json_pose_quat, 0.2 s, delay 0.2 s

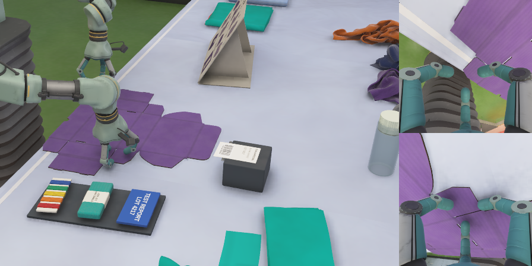R 613 -186 807, 0 24 -97, -86 -49 -12, 47, tips 0 -31 133, 28 16 132, -27 15 133. L 410 160 850, 0 -14 -99, 94 -34 5, 46, tips 0 31 133, 27 -15 133, -26 -15 133. Base. Camera 1157 -1378 1656, -21 83 -51, 97 26 3
{"right": {"position": [0.613, -0.186, 0.807], "rotation": [0.105, -0.860, 0.495, 0.062], "gripper": 0.047, "thumb": [0.000, -0.031, 0.133], "index": [0.028, 0.016, 0.132], "middle": [-0.027, 0.015, 0.133]}, "left": {"position": [0.410, 0.160, 0.850], "rotation": [0.059, 0.817, 0.573, -0.039], "gripper": 0.046, "thumb": [0.000, 0.031, 0.133], "index": [0.027, -0.015, 0.133], "middle": [-0.026, -0.015, 0.133]}, "base": [0.000, 0.000, 0.000]}

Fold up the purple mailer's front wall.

{"right": {"position": [0.612, -0.157, 0.828], "rotation": [0.104, -0.859, 0.498, 0.062], "gripper": 0.046, "index": [0.027, 0.015, 0.133]}, "left": {"position": [0.411, 0.161, 0.850], "gripper": 0.045, "thumb": [0.000, 0.031, 0.132], "index": [0.027, -0.016, 0.133], "middle": [-0.027, -0.016, 0.133]}}
